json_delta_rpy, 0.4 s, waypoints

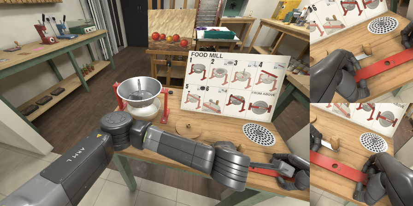R 372 -358 816, 4 34 -94, 99 -11 0, 13, tips 18 26 106, 18 65 107, 6 44 72, -10 40 63, -21 39 57. L 388 -219 816, -4 -34 -94, -99 11 0, 13, tips 17 -26 106, 18 -65 108, 6 -44 72, -10 -40 64, -21 -39 58. Base. Camera 161 11 1276, 75 13 -65, 15 -99 -3

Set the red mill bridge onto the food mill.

{"right": {"position": {"x": 0.1, "y": 0.0, "z": 3.3}, "grip": 0.00, "thumb": {"thumb_x": 0.8, "thumb_y": 11.8, "thumb_z": -4.1}, "index": {"index_x": 1.9, "index_y": -12.1, "index_z": -5.1}, "middle": {"middle_x": 0.0, "middle_y": 0.0, "middle_z": -4.9}, "ring": {"ring_x": 0.1, "ring_y": 0.0, "ring_z": -4.8}, "little": {"little_x": 0.1, "little_y": 0.8, "little_z": -3.7}}, "left": {"position": {"x": 0.9, "y": 1.3, "z": 3.4}, "rotation": {"roll": 0.1, "pitch": 0.0, "yaw": 0.1}, "grip": 0.00, "thumb": {"thumb_x": 0.0, "thumb_y": -11.0, "thumb_z": -4.0}, "index": {"index_x": 2.0, "index_y": 13.0, "index_z": -6.0}, "middle": {"middle_x": 0.0, "middle_y": 0.0, "middle_z": -4.7}, "ring": {"ring_x": 0.1, "ring_y": 0.1, "ring_z": -4.5}, "little": {"little_x": 1.0, "little_y": -1.0, "little_z": -3.0}}, "base": {"forward": 0.0, "left": -0.1, "turn_left": 0.0}}
